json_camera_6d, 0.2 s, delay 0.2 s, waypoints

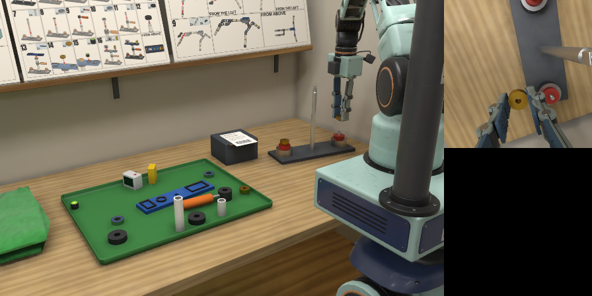R 375 -112 1396, 2 93 36, -42 -32 85, 28. Base. Camera 568, -2 -93 -36
{"arm": {"position": [0.375, -0.112, 1.396], "rotation": [-0.908, 0.166, -0.384, -0.418, -0.320, 0.850], "gripper": 0.028}, "base": [0.000, 0.000, 0.000]}

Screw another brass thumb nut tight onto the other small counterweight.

{"arm": {"position": [0.381, -0.114, 1.479], "rotation": [-0.805, 0.232, -0.546, -0.593, -0.282, 0.754], "gripper": 0.018}, "base": [0.000, 0.000, 0.000]}
